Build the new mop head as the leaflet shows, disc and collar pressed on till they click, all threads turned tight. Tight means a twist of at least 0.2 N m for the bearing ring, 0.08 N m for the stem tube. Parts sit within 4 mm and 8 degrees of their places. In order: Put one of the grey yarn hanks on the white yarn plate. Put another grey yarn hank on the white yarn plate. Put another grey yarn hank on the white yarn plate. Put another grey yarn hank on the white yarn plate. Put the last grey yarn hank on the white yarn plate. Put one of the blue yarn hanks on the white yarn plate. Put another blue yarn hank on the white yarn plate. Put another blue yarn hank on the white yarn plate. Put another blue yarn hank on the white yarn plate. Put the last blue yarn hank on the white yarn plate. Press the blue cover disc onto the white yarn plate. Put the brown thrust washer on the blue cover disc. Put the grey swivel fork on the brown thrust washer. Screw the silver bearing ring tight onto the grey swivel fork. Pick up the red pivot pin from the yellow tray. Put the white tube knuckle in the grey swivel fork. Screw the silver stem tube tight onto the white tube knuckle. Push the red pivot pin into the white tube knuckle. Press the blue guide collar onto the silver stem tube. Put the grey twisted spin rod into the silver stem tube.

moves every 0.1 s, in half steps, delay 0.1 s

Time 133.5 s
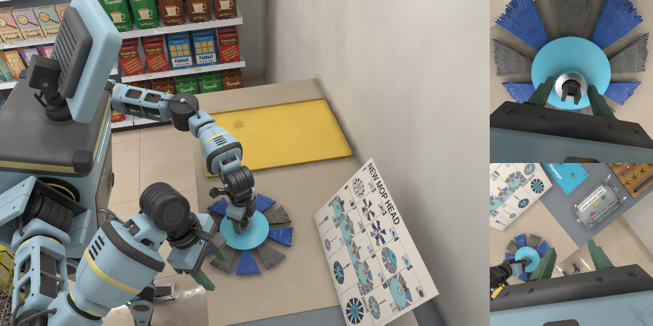C547 R473680342533594489469500405060e403661302 L485755424501600501537499593065e440686485

L500500500500392498500
L500500498498392498500e502492500
L500500498498392500500
L500500500498390500500
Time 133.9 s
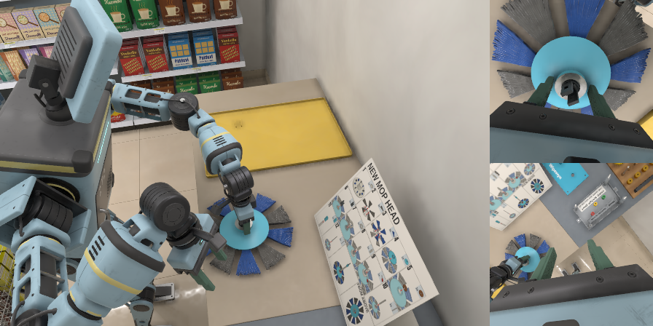C547 R473680342533594489469500405060e404661302 L485755424502600501459500591065e440685485

L500500500500390500500
L500500500500392500500
L500500498498392500500
L502500500498392500500
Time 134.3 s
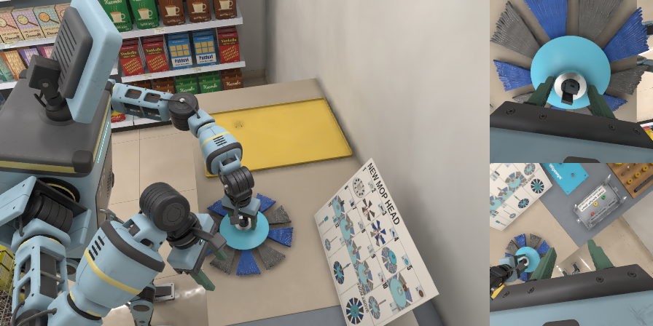C547 R473680342533594489469500405060e404661302 L485755424501600501405501532065e440685484

L502500500500392500500
L500500500500392500500
L500500500500392498500
L500498500500392498500
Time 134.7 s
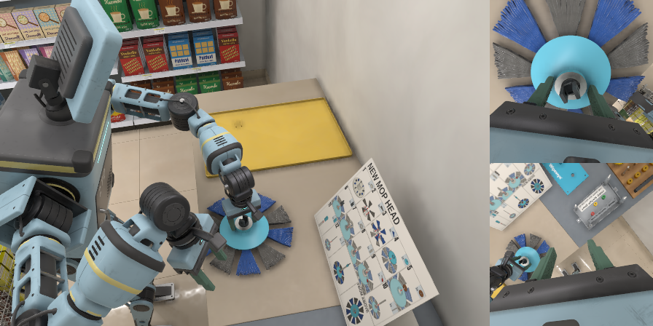C547 R473680342533594489469500405060e404661302 L485756424501600500412501453065e440685484

L500500500500392500500
L500500500498390500500
L500500500498390500500
L502500502500392500500
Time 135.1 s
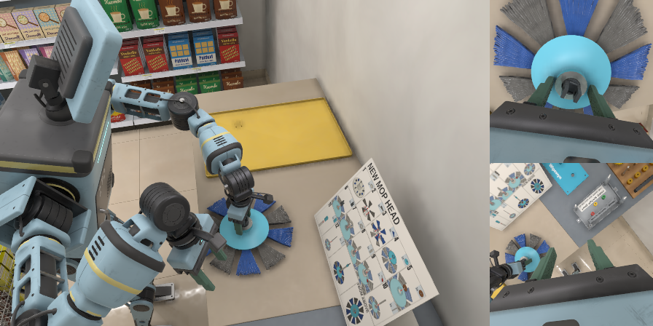C547 R473680342533594489469500405060e404661302 L485755424502600500475501403065e440685484

L500500502500400500500
L500500500500438500500
L500500500500478500500
L500500500500496500500
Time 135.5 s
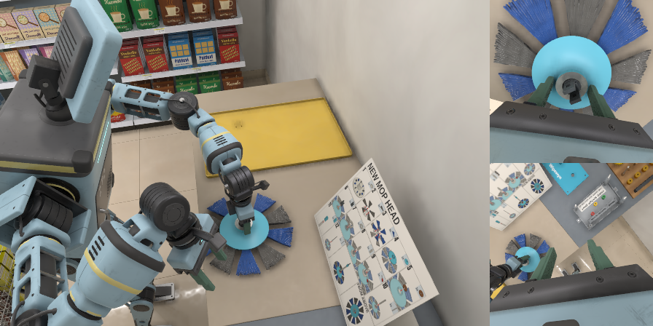C547 R473680342533594489469500405060e404661302 L485755424501600501532500405065e440684485

hold
hold
L500500500500500500484
hold
hold
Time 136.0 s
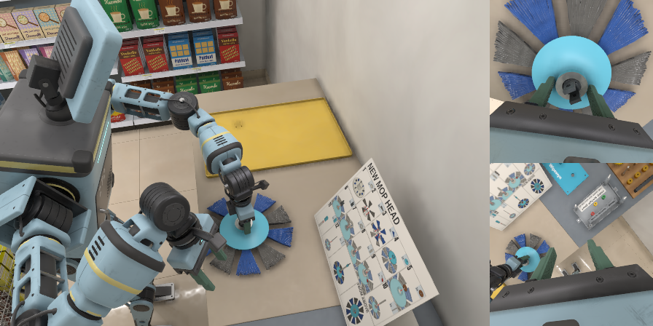C547 R473680342533594489469500405060e404661302 L485755424501600501533500405057e440684485

hold
L500500500500524500500
L500500500500566500500
L500500500500596500500
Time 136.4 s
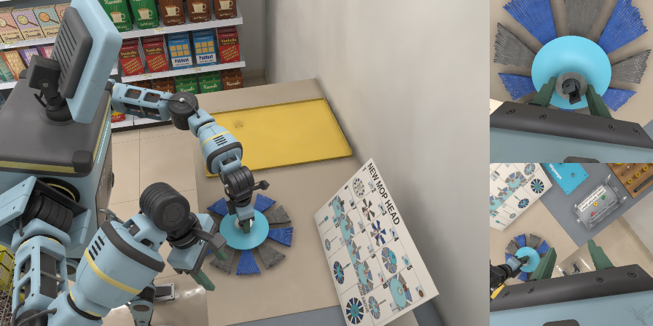C547 R473680342533594489469500405060e404661302 L485755424501600500526500403057e440684485

L500500498502604500500
L500500498502604500500
L498500500502604500500
L498500500502606500500
